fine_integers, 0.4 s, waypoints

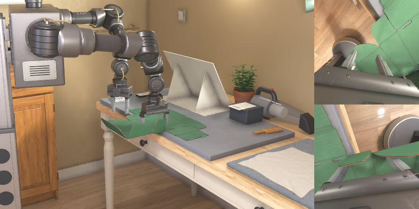R 529 -2 40, -3 -1 -100, -96 -26 3, 108. L 417 177 80, -1 0 -100, 78 -63 0, 57. Base. Camera -51 -1805 733, 30 91 -29, 95 -31 1
52857,-160,4041,24738,-18944,-246,10850,41692,17688,7965,28347,13492,-107,5735,0,0,0

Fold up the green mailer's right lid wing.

52804,-121,2901,24636,-18811,-510,10965,37044,21004,5737,31000,4741,-26,0,13,0,1
